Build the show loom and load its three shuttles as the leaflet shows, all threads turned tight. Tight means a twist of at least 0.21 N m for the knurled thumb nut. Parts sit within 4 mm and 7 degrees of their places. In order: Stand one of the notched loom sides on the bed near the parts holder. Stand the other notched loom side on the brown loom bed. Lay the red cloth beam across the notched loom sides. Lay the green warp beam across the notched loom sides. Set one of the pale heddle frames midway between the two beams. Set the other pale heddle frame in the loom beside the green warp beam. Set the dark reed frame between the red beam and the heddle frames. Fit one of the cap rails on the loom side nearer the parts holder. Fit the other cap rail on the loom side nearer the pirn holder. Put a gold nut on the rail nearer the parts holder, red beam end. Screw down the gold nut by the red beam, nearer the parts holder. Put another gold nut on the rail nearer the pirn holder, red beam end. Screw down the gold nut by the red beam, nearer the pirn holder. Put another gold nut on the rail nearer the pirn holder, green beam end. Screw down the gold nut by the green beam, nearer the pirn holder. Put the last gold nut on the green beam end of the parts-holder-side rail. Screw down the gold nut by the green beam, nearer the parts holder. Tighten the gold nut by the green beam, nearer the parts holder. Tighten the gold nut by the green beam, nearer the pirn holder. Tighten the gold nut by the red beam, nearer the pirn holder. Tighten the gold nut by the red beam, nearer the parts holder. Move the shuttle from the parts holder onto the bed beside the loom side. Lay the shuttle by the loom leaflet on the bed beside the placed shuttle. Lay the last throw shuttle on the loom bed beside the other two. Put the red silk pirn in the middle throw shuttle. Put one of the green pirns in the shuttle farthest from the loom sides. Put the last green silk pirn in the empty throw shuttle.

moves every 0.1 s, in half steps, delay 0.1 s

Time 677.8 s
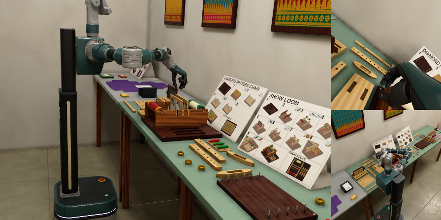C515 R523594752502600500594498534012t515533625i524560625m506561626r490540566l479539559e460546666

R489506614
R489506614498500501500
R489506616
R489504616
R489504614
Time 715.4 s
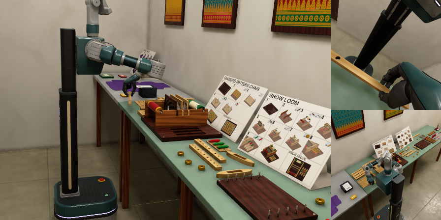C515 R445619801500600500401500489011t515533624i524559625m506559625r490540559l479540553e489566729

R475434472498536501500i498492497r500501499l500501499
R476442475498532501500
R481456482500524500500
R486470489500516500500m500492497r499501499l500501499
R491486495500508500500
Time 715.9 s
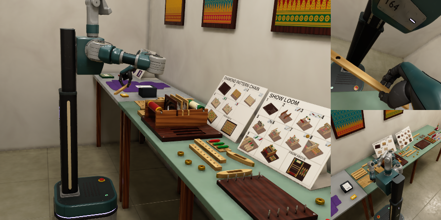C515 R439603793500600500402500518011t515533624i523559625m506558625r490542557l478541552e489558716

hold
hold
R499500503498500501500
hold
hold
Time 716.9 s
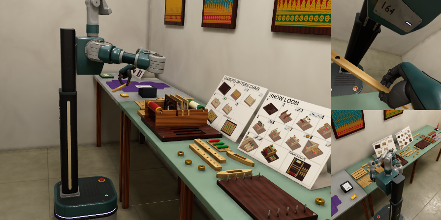C515 R439601792500600499402500522011t515533624i523559625m507558625r489543556l478542551e489558714

B498473501
B497467501
B496462501
B496458501
B495454501
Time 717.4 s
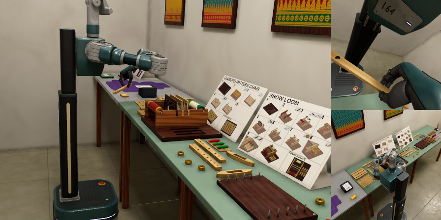C515 R442601778500600499402500521011t515533624i523559625m507558625r489543556l478542551e492558700

B495450501
B495447501
B495444501
B494442501
B494440501
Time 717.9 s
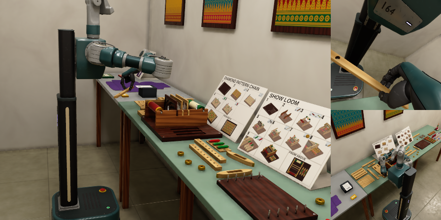C515 R448601752500600500402500521011t515533624i523559625m507558625r489543556l478542551e498558675

B494439502
B494438502
B494439502
B494440501
B495442501
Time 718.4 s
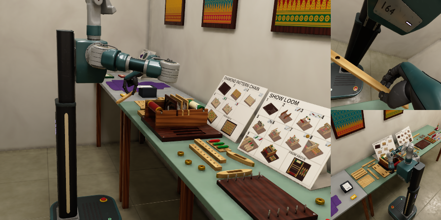C515 R454601722500600500402500521011t515533624i523559625m507558625r489543556l478542551e505558645

B495444501
B495446501
B495449501
B495453501
B495458501
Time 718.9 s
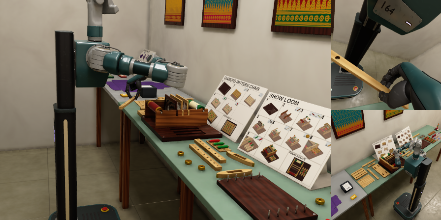C515 R461601694500600500402500520011t515533624i523559625m507558625r489543556l478542551e513558617

B496463501
B497468501
B498473501
B498479500
B498485500
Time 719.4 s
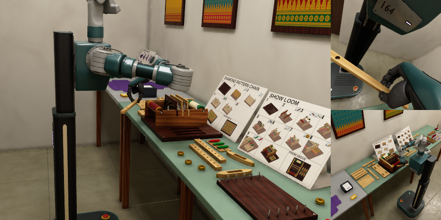C515 R465601676500600500402500520011t515533624i523559625m507558625r489543556l478542551e517558600

B499491500
hold
hold
hold
hold
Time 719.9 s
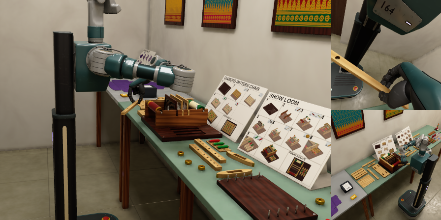C515 R466601672500600500402500520011t515533624i523559625m507558625r489543556l478542551e518558596

hold
R500484500t500516495
R503468503500502500500
R519450505500508500500
R538446507500516500500
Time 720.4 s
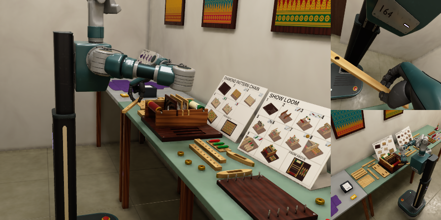C515 R467598672499600500402500520011t515533624i523559625m507559625r489543556l478542551e518556595

R563460510498526501500
R582480512498534501500e492488466
R593494514498536501500e492492466
R593498514500538500500e492496471
R591500515500538500500e493496475
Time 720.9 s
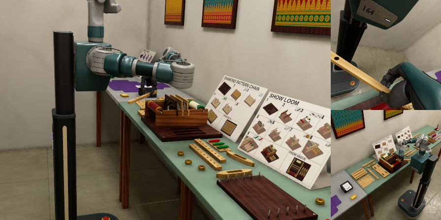C515 R484590675498600499409499542011t515533624i523559625m507559625r489543556l478542551e517552588

R593500514500538500500e495496483
R593500514498536501500e497496488
R593500514498536501500
R593500514499538498500
R593500514499538498500
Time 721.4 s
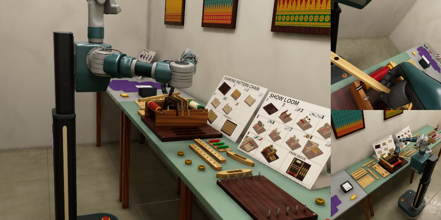C515 R509590678497600499428498570011t514533624i523559625m507559625r489543556l478542551e516551585

R593500514499538498500
R591500515500536500500e504496514
R584500513500534500500e504494514
R573502512500530500500e504494514
R550510509499520498500
